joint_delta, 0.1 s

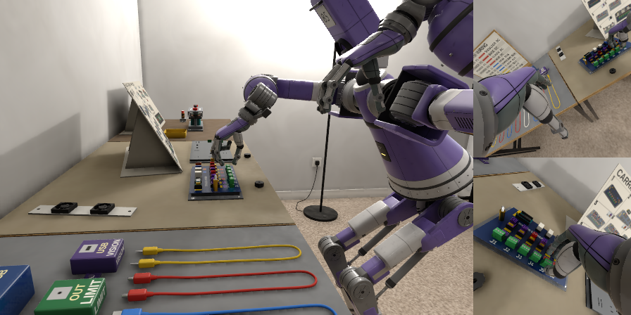R joints 130 21 -95 105 -124 82 -94, 560 19 53, 0 0 -100, 100 1 0, 24, tips 15 27 124, 24 66 125, 6 66 125, -10 41 65. L joints 148 97 -61 127 100 -100 31, 348 368 259, 0 0 -100, -100 0 0, 96, tips 15 12 123, 21 -106 124, 4 -106 125, -13 -107 122. Torso joints 281. Base. Camera 634 942 317, -10 -96 -26, -99 11 1

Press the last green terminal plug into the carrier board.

R528537521521535511472501t500499500i499501500m500500499r500499501 L500500500500500500501500t500500500m500500500 B500500500
